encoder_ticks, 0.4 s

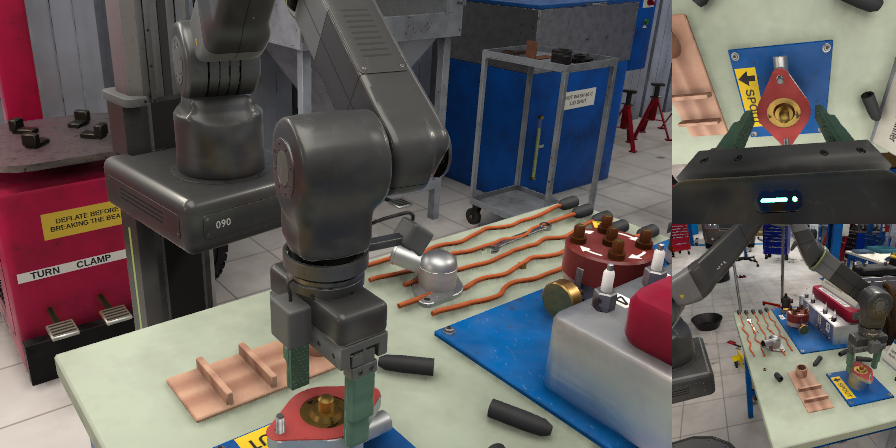R joints 18 59 65 0 56 -101, 625 -253 80, 0 0 -100, 99 -12 -1, 83. Torso joints 502. Camera 1006 -579 465, -69 61 -39, 66 75 1
2254,2720,2785,2050,2690,895,83,502

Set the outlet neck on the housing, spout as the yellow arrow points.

2228,2654,2842,2050,2697,984,71,502
